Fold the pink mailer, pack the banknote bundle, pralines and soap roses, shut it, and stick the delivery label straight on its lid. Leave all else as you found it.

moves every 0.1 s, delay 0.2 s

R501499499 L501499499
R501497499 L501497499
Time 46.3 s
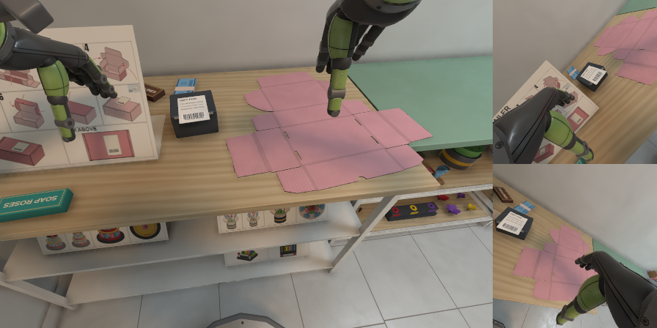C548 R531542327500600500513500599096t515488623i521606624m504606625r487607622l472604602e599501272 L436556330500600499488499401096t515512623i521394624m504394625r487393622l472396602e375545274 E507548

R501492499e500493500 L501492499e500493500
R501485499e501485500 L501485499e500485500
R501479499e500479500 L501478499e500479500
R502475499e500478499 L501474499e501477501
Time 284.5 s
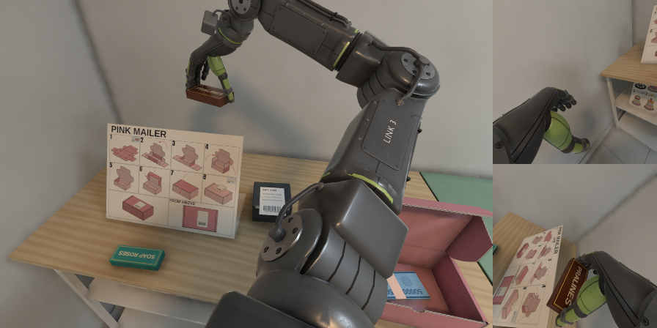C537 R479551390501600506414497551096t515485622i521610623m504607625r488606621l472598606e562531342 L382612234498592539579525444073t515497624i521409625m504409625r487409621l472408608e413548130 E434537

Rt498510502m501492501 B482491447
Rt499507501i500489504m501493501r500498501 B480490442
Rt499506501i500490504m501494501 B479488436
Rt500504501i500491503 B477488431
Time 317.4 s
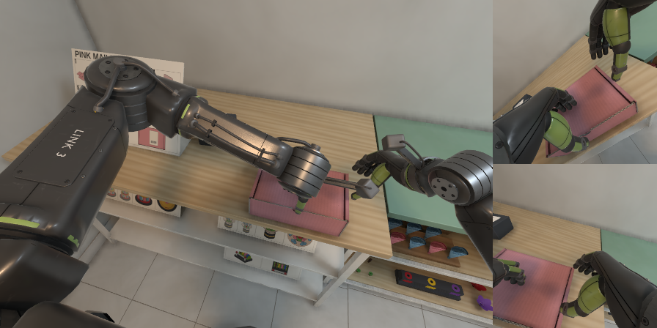C547 R568608336460591514538502593074t515503624i521592625m504591625r488592621l473590609e611599246 L534613331500600500469500405068t515494624i521411625m504413626r488411622l472409609e454544328 E516547

hold
hold
hold
hold
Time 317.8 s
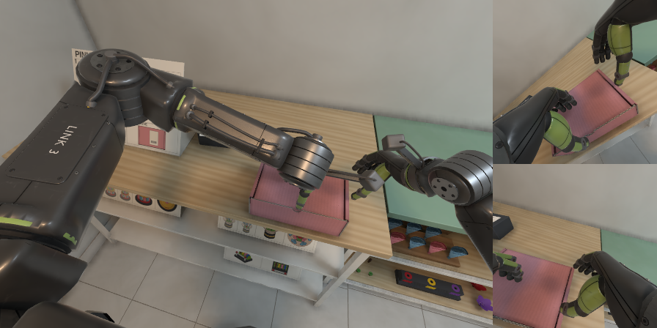C547 R568608336460591514538502593074t515503624i521592625m504591625r488592621l473590609e611599246 L533610331500600500469500405068t515494624i521411625m504412626r488411622l472409609e454542328 E516547

Lm500501499
Lt500504500i498495500m500512496r500507499l500502501
Lt500511500i496489500m501531482r500528490l503519502
Lt501515499i495485499m502538464r502546466l506544490
Lt501514498i496488498m502531459r502539452l507550463
Lm502514471r502519457l503531451
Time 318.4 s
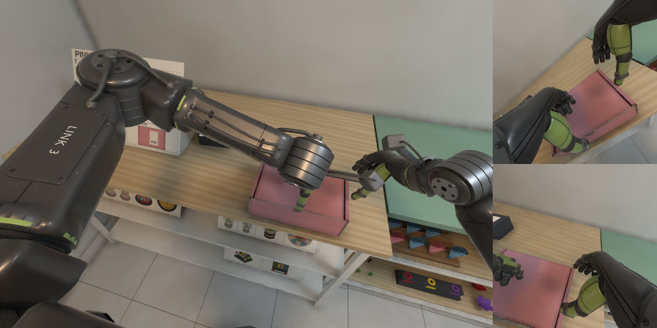C547 R568608336460591514538502593074t515503624i521592625m504591625r488592621l473590609e611599246 L533610331500600500469500405068t514501625i518403626m504435615r488430617l474421611e454542328 E516547

Ll501508465
Lt500501500m500501493l500498486
Lm500500495r500500498l501500497
Lr500500498l501500498
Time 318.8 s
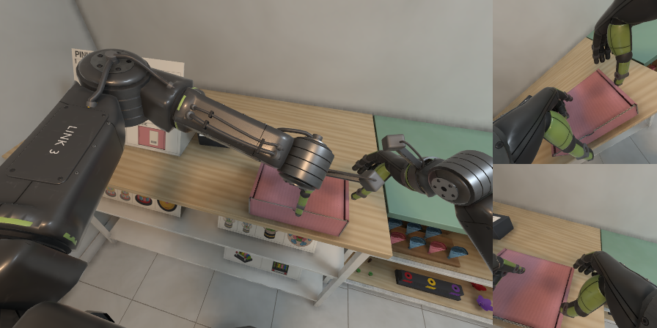C547 R568608336460591514538502593074t515503624i521592625m504591625r488592621l473590609e611599246 L533610331500600500469500405072t515512623i515394624m506456579r490460568l478462564e454542328 E516547

Rt500501500r500497500l499501500 L497499501t500487502i500507502r500500499l500499497
Rt500510500i500495500m500497500 L489497507503500500500t500483502i500512502e491495500
Rt500505500m500495500r500495500l499498500 L479496514507499499500t500485501e484494499
Ri500495500r500496500 L470494521511497498500t500490500i500512500e475496499
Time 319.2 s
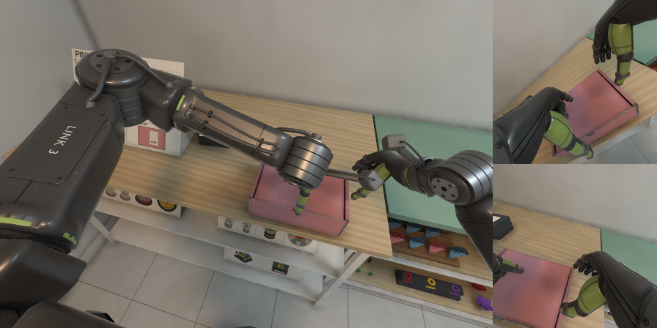C547 R568608336460591514538502593074t515503624i521592625m504591625r488591621l473590609e611599246 L533610331500600501469501405064t515506624i515398625m506456574r490460566l479461561e453542328 E516547

Rt500508500i500495500m500497500r500494500l500496500 L464494526514497498500t500491500i500511500e469497498
Rt501524497i500488499m500493499 L461493529515497498500t500487500i500511500
Rt500504500i500495500m500495500r500495500l500495500 L461495529515496499500i500511500
Ri500498500m500495500 L462498529516496498500t500491500i500511500
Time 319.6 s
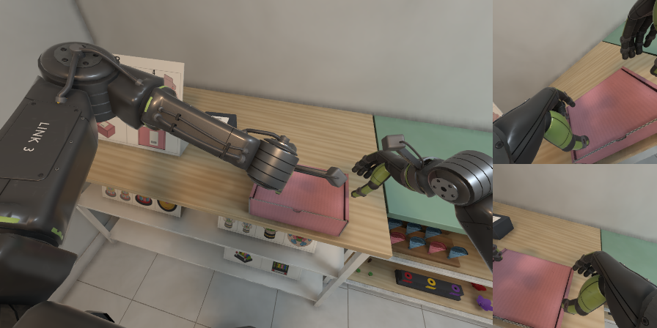C547 R568608336460591514538502593059t515512624i521585625m504586625r488585621l473587609e612599246 L520608342502598518473518405041t515491625i515414626m506456574r490460566l479461560e443540327 E516547

Rt500492501i500499501m500496501r500495500l500495500 L462504529516496498500t500492500i500512500e471510494
Rt500502500i500497500m500500501 L462508528516496498500t500495499i500506499r500500499e473510494
Rt501515498i500493499m500499500r500494500l500495500 L462510528517496498500t501479495i502521495m500500497r500500497l500500498e475516493
Rt500505499i500497499m500498499 L463511529517496498500t500495499i500507499m499500500r500500499l500500499
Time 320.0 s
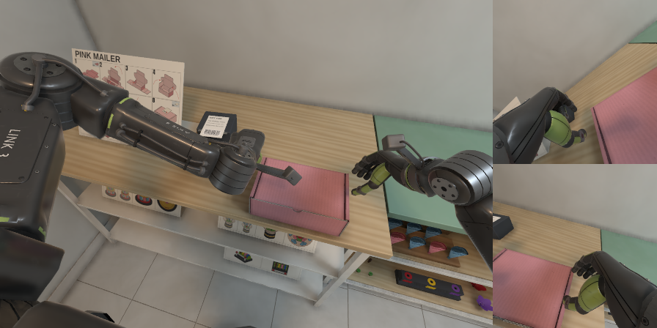C547 R568608336460591514538502593049t515515624i521579626m504579625r488580621l473581609e612599246 L503608356503591541479540411022t515479625i515427626m506456574r490460566l479461560e428542325 E516547

Rt501515497i500491499m500492499r500494500l500495500e499502502 L464513529517496498500t501483495i502519495m500500498r500500498l501500498e475528491
Rt499497501i500498501m500495500 L466512531517496498500t499509502i498491502m500500502r500500502l501500501e479529490
Rt499499502i500497501m500496501r500495500l500495500 L467514532517496499500e483532490
Rt499496502i500499501m500496501l500496500 L468514533516496500500
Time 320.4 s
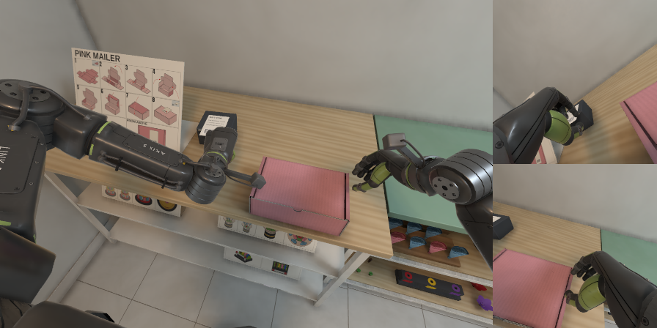C547 R568608336461591514538502593031t516528623i521571625m504575625r488574621l473576609e612599247 L488613370502578562485562423000t516465622i517443622m506456573r490460564l479461558e417551322 E516547

R500500499t500506500i500490500m500488500r500491500l500490500 L470515531515497501500
Rt500505500i500494500m500488500r500495500l500495500 L477511526513498500500
Rt500505500i500494500m500494500r500495500l500495500 L483508519510498500500
Rt500504500i500496500m500496500r500496500l500496500 L491503510
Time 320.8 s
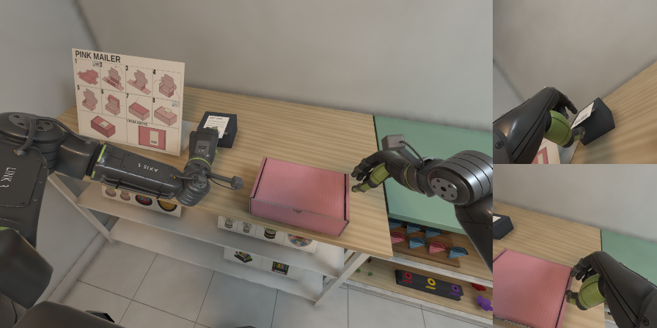C547 R568608336461591514538502593024t515527624i521566626m504567626r488567622l472568609e612599246 L474619384499562578488577438017t515476624i515431625m506456574r490460566l479461560e412562318 E516547

Rt500504499i500496499m500498499
Rt501514496i500492497m500494498 L500498499501500500500
Rt500501500i500498500m500499500
Rt501507498i500496499m500498499
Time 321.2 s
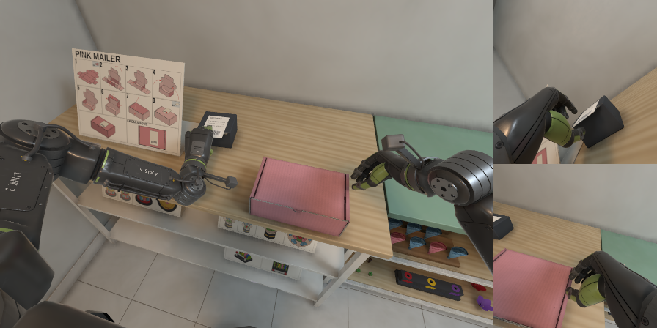C547 R568608336461591514538502593013t515533624i521560625m504561625r488562621l473564609e612599246 L471621389498557582489581443018t515476624i515431625m506456574r490460566l479461560e412565318 E516547

Rt501511496i499494498m500497499
Rt500496501i500503500m500502500
R501499499i500505502 L501499499
Rt499490503
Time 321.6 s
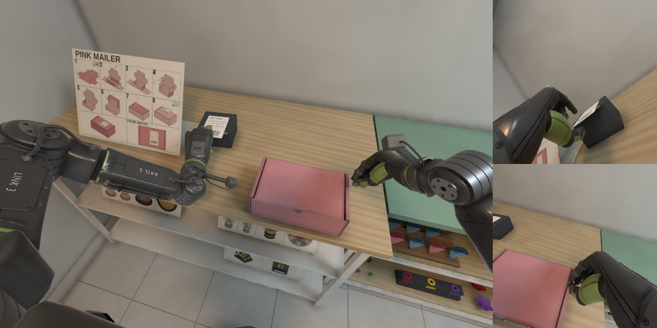C547 R568608336461591514538502593000t516543621i521554623m504557624r488561621l473563609e612599246 L471621389498557582489582443018t515476624i515431625m506456574r490460566l479461560e412566318 E516547

Ri500502501
hold
hold
L501501505e506500503
L501504510500499500500e510501505
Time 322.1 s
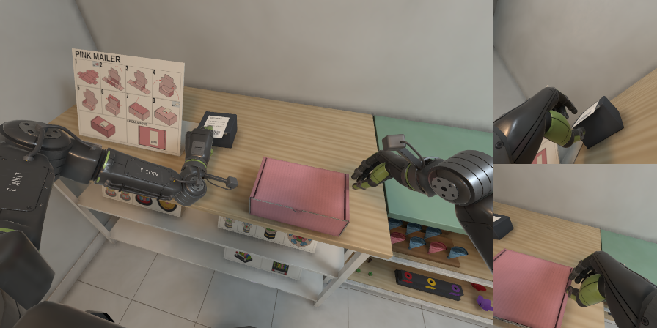C547 R568608336461591514538502593013t515533624i521560626m504561625r488561621l473563609e612599246 L471621389498557582489582443018t515476624i515431625m506456574r490460566l479461560e412566318 E516547

L502503511
L502502510
L501500509
L501499508
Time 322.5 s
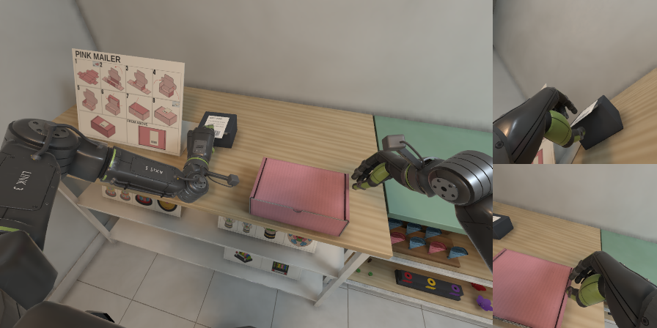C547 R568608336461591514538502593013t515533624i521560626m504561625r488561621l473563609e612599246 L472622392497557582489582443018t515476624i515431625m506456574r490460566l479461560e415566319 E516547

L501498505
hold
hold
Lt500495500i500504500
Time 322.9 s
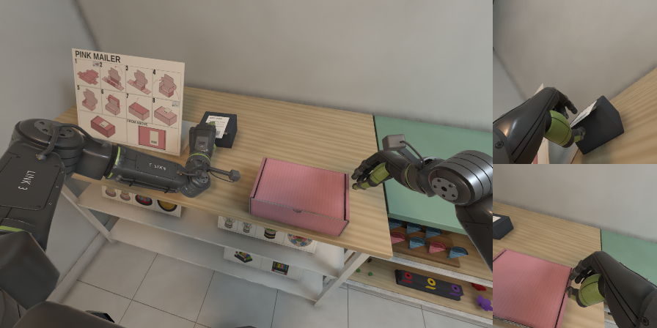C547 R568608336461591514538502593013t515533624i521560626m504561625r488561621l473563609e612599246 L472623396497557582489582443018t515476624i515431625m506456574r490460566l479461560e416567320 E516547

hold
Lt500495500
Lt500496500i500504500
Lt500496500i500504500
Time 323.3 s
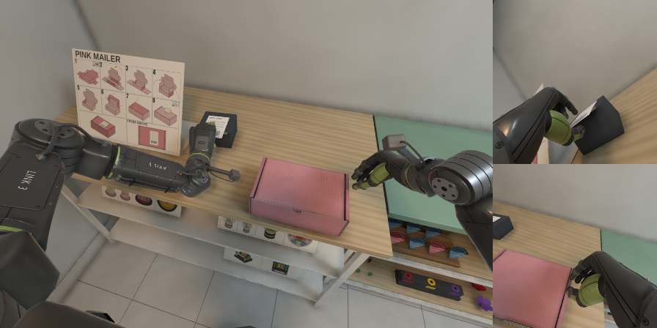C547 R568608336461591514538502593013t515533624i521560626m504561625r488561621l473563609e612599246 L472622396497557582489582443012t515472624i515434625m506456574r490460566l479461560e416566320 E516547

Lt500496500
Lt500496500i500504500
Lt500496500i500504500
Lt500496500i500504500
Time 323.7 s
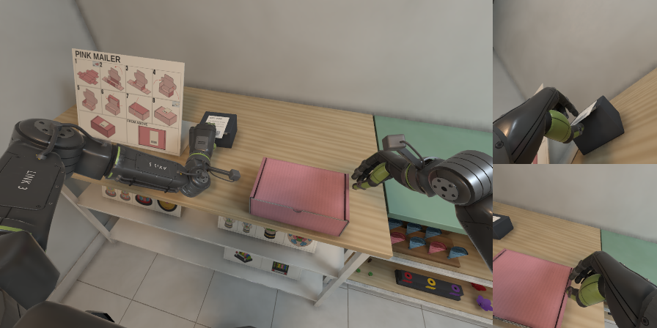C547 R568608336461591514538502593013t515533624i521560626m504561625r488561621l473563609e612599246 L472622396497557582489582443006t515468624i515438625m506456574r490460566l479461560e416566320 E516547

Lt500496500i501504500
Lt500496500i501504500
Lt500496500i501504500
Lt500496500i500504500
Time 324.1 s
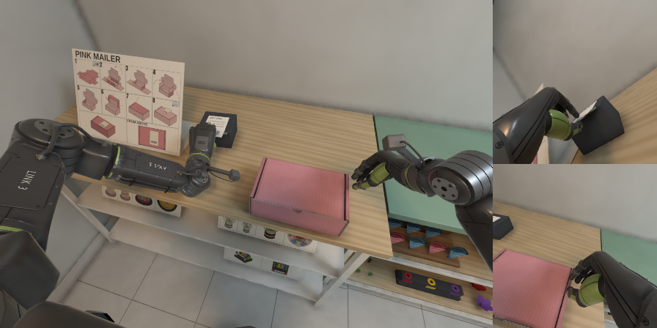C547 R568608336461591514538502593013t515533624i521560626m504561625r488561621l473563609e612599246 L472622396497557582489582443000t515463624i516443625m506456574r490460566l479461560e416566320 E516547

Lt500495500i500502500
Lt500497499i500504499
Lt501493497i501508497m500500497r500500498l500500498
Lt501490495i502512495r500500497
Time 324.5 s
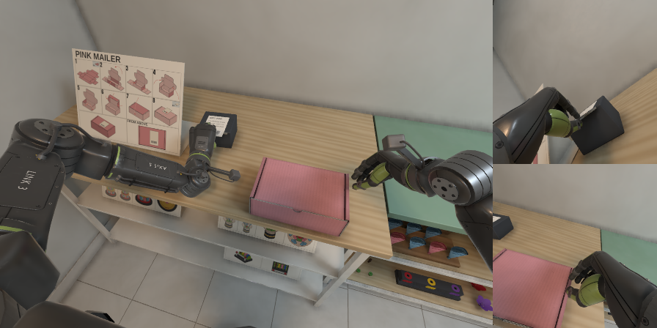C547 R568608336461591514538502593013t515533624i521560626m504561625r488561621l473563609e612599246 L472622396497557582489582443000t515460625i516444626m506456574r490460566l479461560e416566320 E516547

R500499499 Lt501490496m500500497l501500497
Li502510496m500500497r500500497
Lm500500497r500500497l501499497
Lm500500497
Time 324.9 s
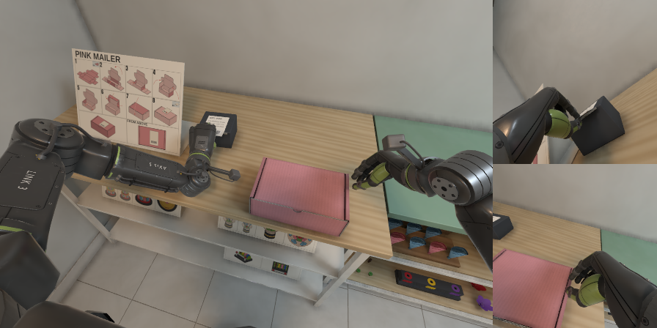C547 R568608336461591514538502593013t515533624i521560626m504561625r488561621l473563609e612599246 L472622396497557582489582443000t515459624i516446625m506456571r490460563l479461557e416566320 E516547

L500498498t501492497m500500497r500500497l500500498
L500491498m500500497l500500498
L501483498m500500497r500499497l500500498
L501477498e495486500
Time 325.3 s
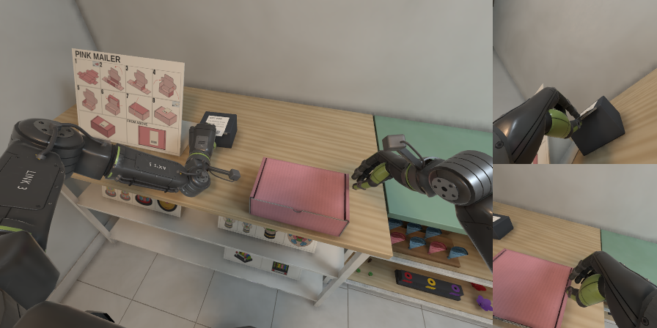C547 R568608336461591514538502593013t515533624i521560626m504561625r488561621l473563609e612599246 L472622396497557582489582443000t515458623i517446625m506456567r490460560l479460554e416566320 E516547

L500475498m500500497r500499498l500499498
L499470499
L499465500
L499463500m500499499r500499499l500499499e490481496
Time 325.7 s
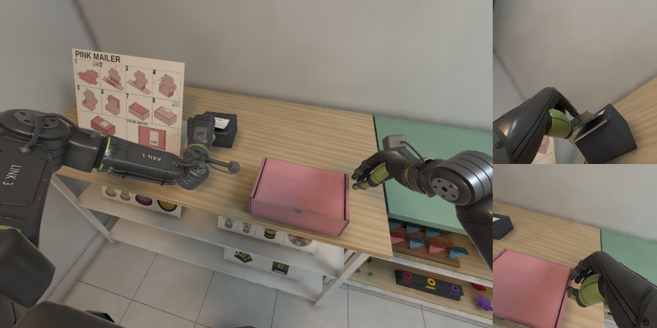C547 R568608336461591514538502593013t515533624i521560626m504561625r488561621l473563609e612599246 L472613396497557582489582443000t515458623i517447625m506456564r490459557l479460552e414561319 E516547

L500462499e492479497
L500465499e492482497
L500471499r499498499e494488496
L501481499
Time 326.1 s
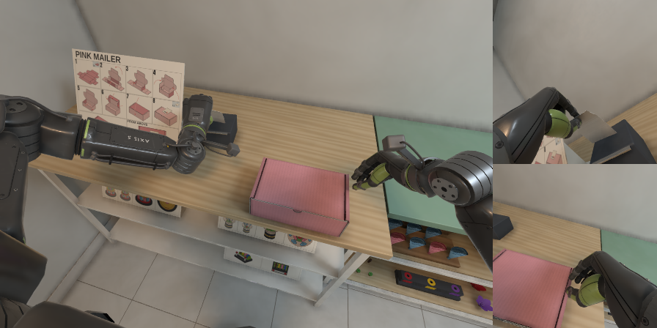C547 R568608336461591514538502593013t515533624i521560626m504561625r488561621l473563609e612599246 L472597396497557582489582443000t515457623i517447625m506455563r490458556l478458551e409553317 E516547

L500494499
hold
hold
hold
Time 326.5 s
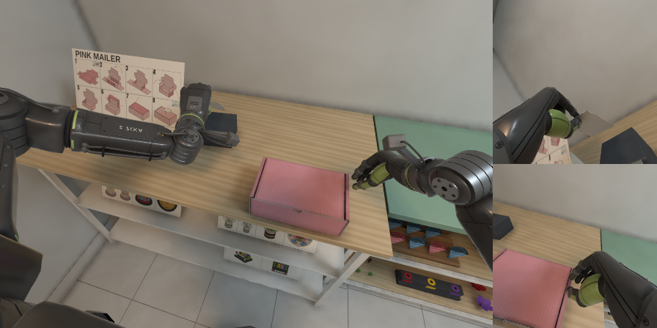C547 R568608336461591514538502593013t515533624i521560626m504561625r488561621l473563609e612599246 L472591396497557582490582443000t515457623i517447625m506455563r490457556l478458551e407550316 E516547

Re499500501 Le497510498
Le493520495
Le492522494
Le494523494
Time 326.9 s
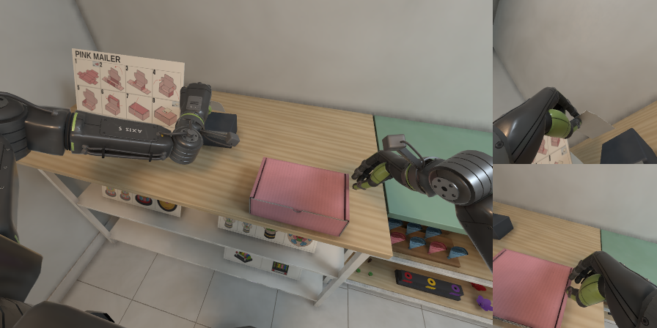C547 R568608336461591514538502593013t515533624i521560626m504561625r488561621l473563609e612599246 L472591396497557582490582443000t515457623i517447625m506455563r490457556l478458551e406551316 E516547

Le495522494
Le495522493
Le496522493
L499499499e498523493
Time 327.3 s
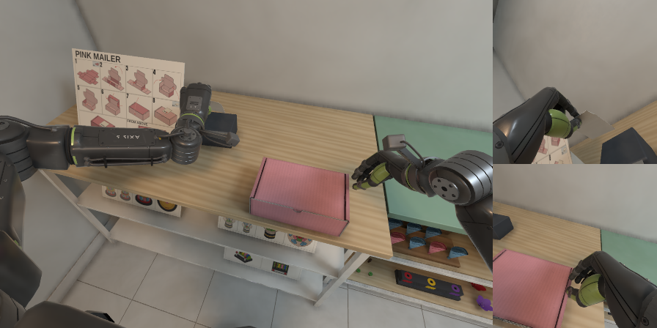C547 R568608336461591514538502593013t515533624i521560626m504561625r488561621l473563609e612599246 L473591396497557582489581443000t515458623i517447625m506455563r490457556l478458551e404561313 E516547

Le499522493
Le500521493
Le501522493
L500499499e502524492
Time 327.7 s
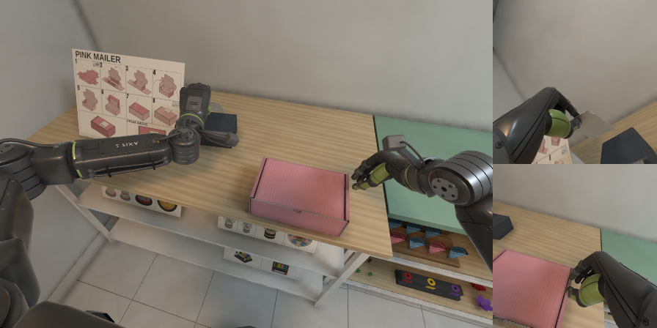C547 R568608336461591514538502593013t515533624i521560626m504561625r488561621l473563609e612599246 L472591396497557582489581443000t515458623i517447625m506455563r490457556l478458551e402571310 E516547

Le503523492
hold
hold
hold
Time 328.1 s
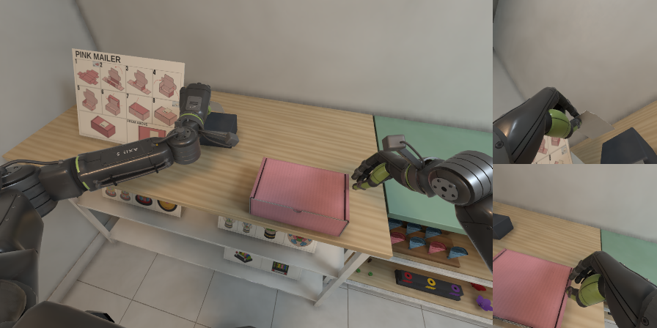C547 R568608336461591514538502593013t515533624i521560626m504561625r488561621l473563609e612599246 L473591396497557582489581443000t515457623i517447625m506455563r490457556l478458551e403580307 E516547

L500499499
hold
R500499499500499500500i500499500m500501500r500499500l500499500 L500499498
R502496500500495495500t500505499i500497499m500499500 L507498490500500499500
R505492501500491489500t500501500i500499500 L517498481500501498500
R507491502500489486500t501506499i500497499 L527499473
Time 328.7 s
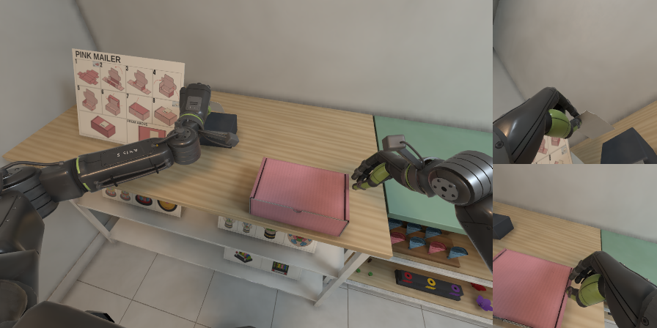C547 R568608336460591514537502593013t515533624i521560626m504561625r488561621l473563609e612599246 L473591396497557582489582443000t515457623i517447625m506455563r490457556l478458551e403581306 E516547

R507491502500489486500t501512496i500494498m500497499 L534499468500501499500
R507491502499489486500t500498500i500501500m500499500 L538500466500502498500
R506491502500489486500 L538501466499502498500
R503494501500493491500t499492503m500501501 L538500467499502498500e529515508
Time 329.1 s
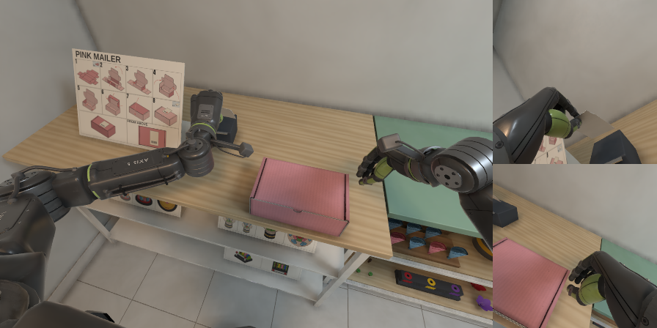C547 R571605337476597509523497597004t516539623i521556624m504560625r488561621l473562609e614594250 L483591386500557582490582443000t515457623i517447625m506455563r490457556l478458551e408586307 E516547

R501497499 L538500467e531514508
L538500466500502498500e534515506
L538501466500502498500e536516503
L537501466499502498500e538515502
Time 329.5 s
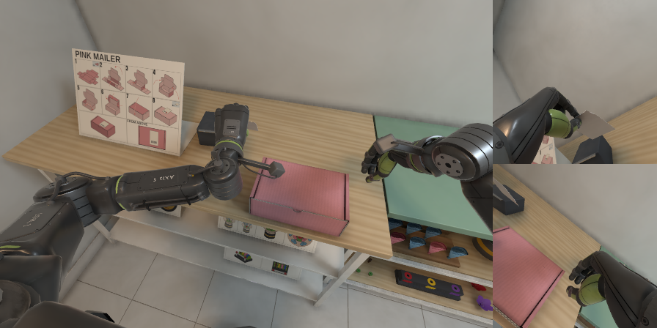C547 R573603337489599506512495599011t515534625i521559625m504559625r488560621l473562609e615590253 L500592371504558582491582443000t515457623i517447625m506455563r490457556l478458551e420593310 E516547

L537501466499502498500e540514500
L537501467t501494498i501510496e541514498
L538500467500502498500e543512496
L538500466499502498500e542510495
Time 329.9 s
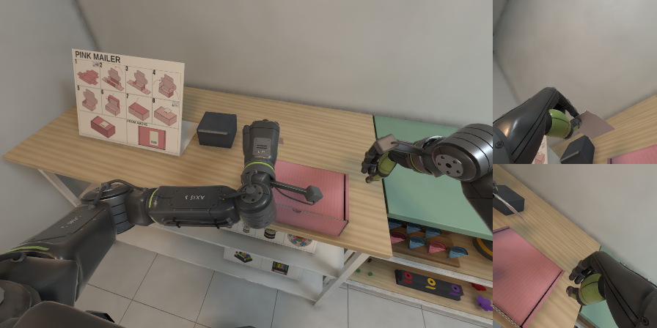C547 R573603337488599506512495599011t515534625i521559625m504560625r488560621l473562609e614590253 L517592357508558581492581442000t515457623i517447625m506455563r490457556l478458551e435599311 E516547

L536501467499502498500e541508492
L531501472e535506492
L524500478500501499500
L513499487500501499500
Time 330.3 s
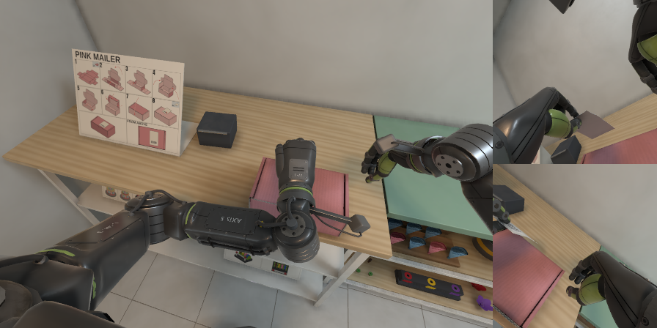C547 R573603337488599506512495599011t515534625i521559625m504560625r488560621l473562609e614591253 L533593342512558580493581442000t515458623i517447625m506455563r490457556l478458551e454604309 E516547

L503499495
hold
hold
hold
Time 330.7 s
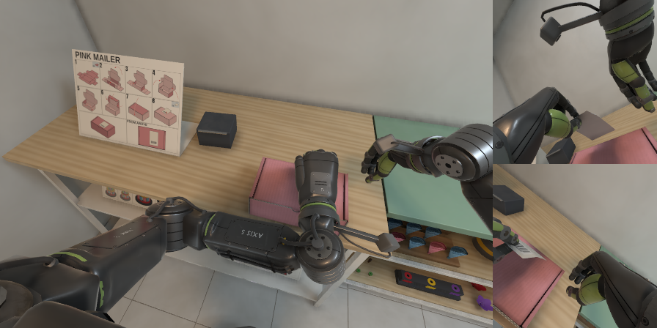C547 R573603337488599506512495599011t515534625i521559625m504560625r488560621l473562609e614591253 L540593336513558580493581442000t515458623i517447625m506455563r490457556l478458551e461605306 E516547

hold
hold
L498499500
hold
L498499499
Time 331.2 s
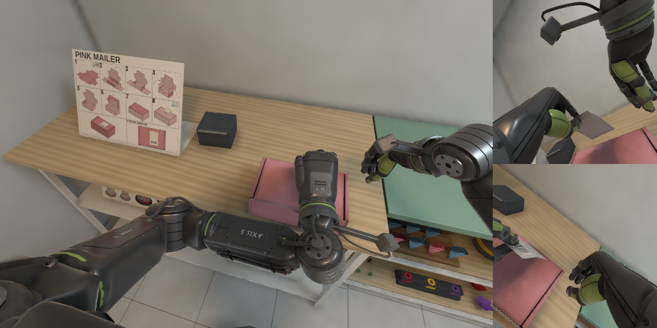C547 R573603337488599506512495599011t515534625i521559625m504560625r488560621l473562609e614591253 L540593336513558580493581442000t515458623i517447625m506455563r490457556l478458551e461605306 E516547

hold
hold
L500508499500499501500
L501517498500498502500
L501521498501497502500e502511489
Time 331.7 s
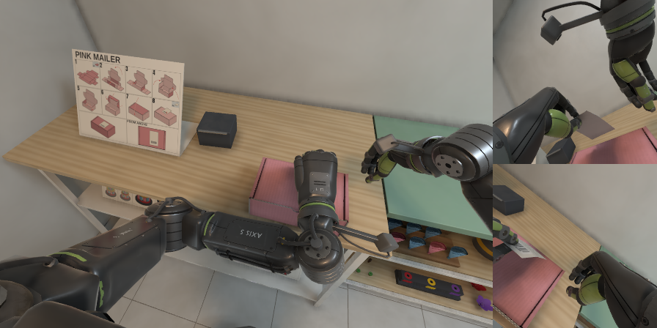C547 R573603337488599506512495599011t515534625i521559625m504560625r488560621l473562609e614591253 L540593336513558580493581442000t515458623i517447625m506455563r490457556l478458551e461605306 E516547

R496499500 L501521497501497502500e502515484
R485501504 L500520496
R473504510 L499518495500499501500
R461507515 L497517494
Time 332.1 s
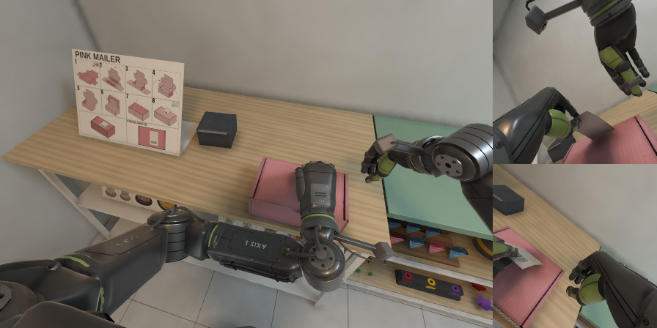C547 R573603337488599506512495599011t515534625i521559625m504560625r488560621l473562609e614591253 L541602336509558581493582443000t515458623i517447625m506455563r490457556l478458551e462610302 E516547

R453508518 L497515493
R451508518 L496515493
R456509516 L497514493
R468510511 L498514493
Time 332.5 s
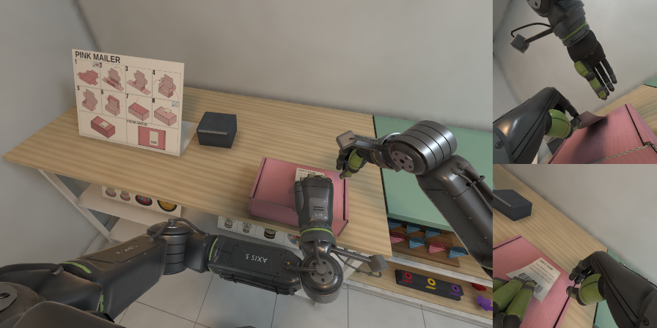C547 R558606344488599506512495599011t515534625i521559625m504560625r488560621l473562609e604594264 L540610333507558581492581443000t515458623i517447625m506455563r490457556l478458551e461613298 E516547

R480513506e488503507 L499512495
R491516502 L499507497
R497516500 L499502498
R499517498
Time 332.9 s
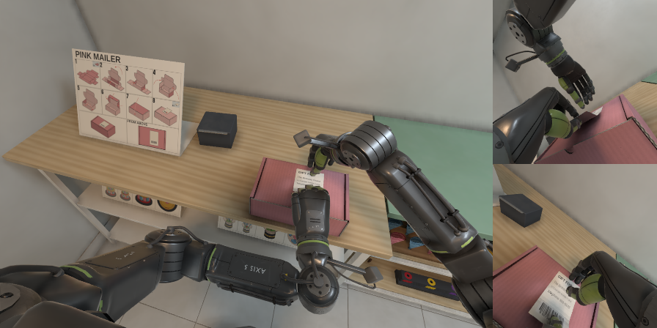C547 R544612349489599506512495599011t515534625i521559625m504560625r488560621l473562609e595596271 L540616331507558581492581443000t515458623i517447625m506455563r490457556l478458551e460616295 E516547

R499516498
R499509499
R500506499
hold
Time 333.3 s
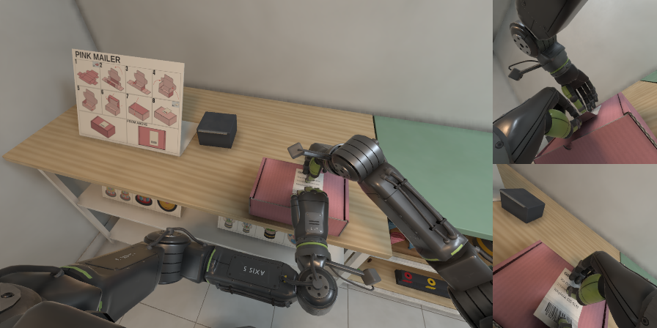C547 R543618349488599507512494599011t514534625i521559625m504560625r488560621l473562609e594599269 L540617331507558581492581443000t515458623i517447625m506455563r490457556l478458551e459616295 E516547

Rt501500499
Lt501494498i501507497
Lt500498499i500502499
Rt501501500 Lt500501500i500499500
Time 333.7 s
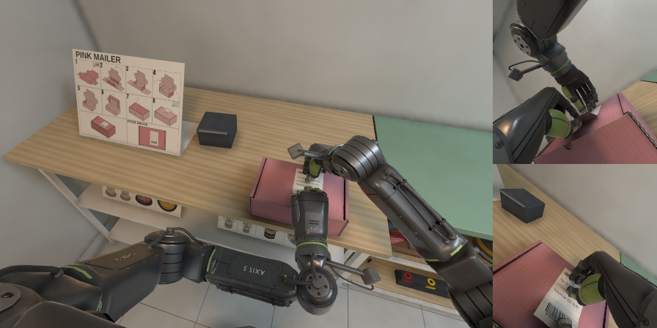C547 R543619350488599507512494599011t515534625i521559625m504559625r488560621l473562609e594599269 L540617331507558581492581442000t515458623i517447625m506455563r490457556l478458551e460616295 E516547

Rt501504499i500499499 Lt500503500i500496500
Rt501511497i500495499m500499500 Lt500505500i499494500
Rt502518494i500492497m500497499 Lt500507500i499493501m500502503r500502504l500501504
Rt502516494i500492497m500497499 Lt500507500i499494501m500501503l500501503
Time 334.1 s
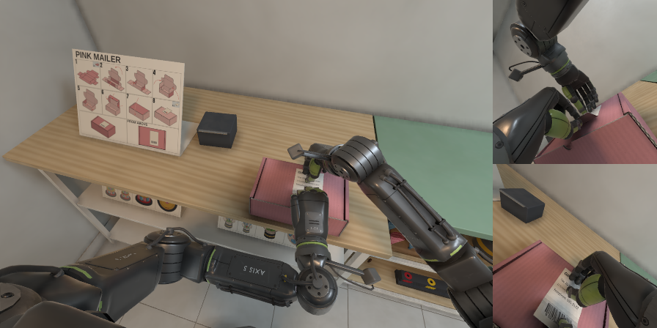C547 R543619350489599507512494599010t515534624i521559625m504558624r488560621l473562609e594599269 L540617331507558581492581442000t515461624i517447624m506455563r490457556l478458551e460616295 E516547

Rt499491503i500504502m500502502 Lt500506500m500501508r500502507l501502506
Rm500504503 L500498498t500504500m500500505l501501503
Rm499505503r499500501 L499496495i500499500l500500503
Rm499506503 L497495492m500500502r500500502l500500502e500503495
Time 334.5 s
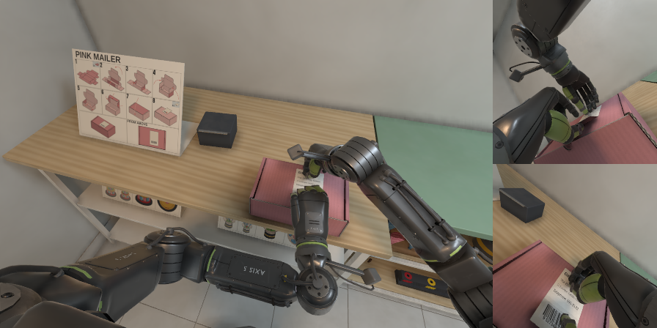C547 R543619350489599507512494599000t516545621i521556624m504556623r488560621l473562609e594599268 L540617331507558581492581442007t515469624i516439625m507456567r490459560l478460554e460616295 E516547

Rt500496501m499507503 L496496489m500500502r500500502e499507491
L496497488t499499500m500500502r500500502e499508489
Rm500506503 L496498487t499498500m500500502l501500501e499508488
L496498487500500500500t498497499m500500502r500501501e499507488
